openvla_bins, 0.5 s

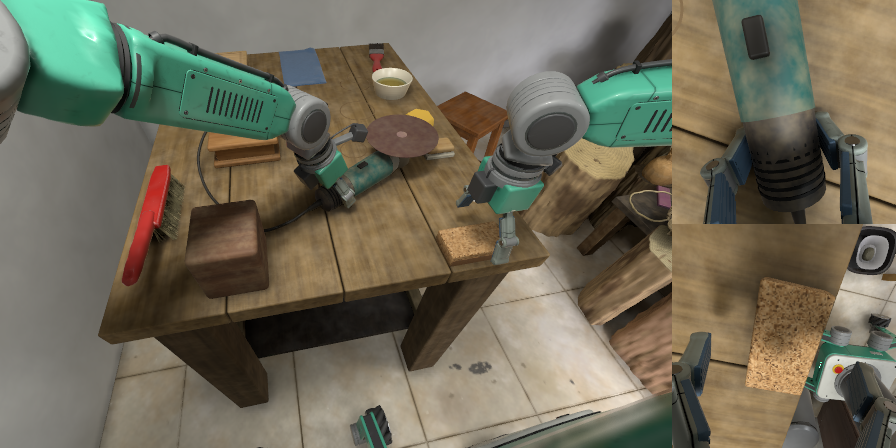R 243 11 532, 0 64 77, 20 75 -63, 106. L 5 -63 635, 28 41 87, 66 58 -49, 49. Camera 467, 0 -64 -77

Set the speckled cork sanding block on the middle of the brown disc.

128 142 145 128 128 128 234 128 128 128 128 128 128 87
